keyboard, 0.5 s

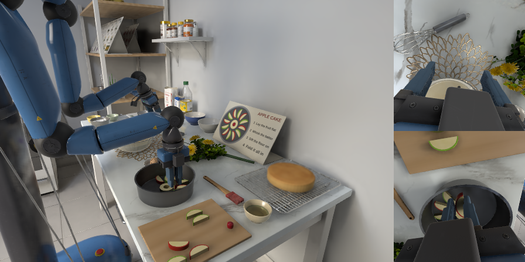R -75 424 680, 0 100 0, -85 0 -53, 19. L -217 346 1209, 31 92 23, 61 0 -79, 94. Base. Camera 502, 0 34 94, 100 0 0

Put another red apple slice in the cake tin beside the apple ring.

R> f52 z15
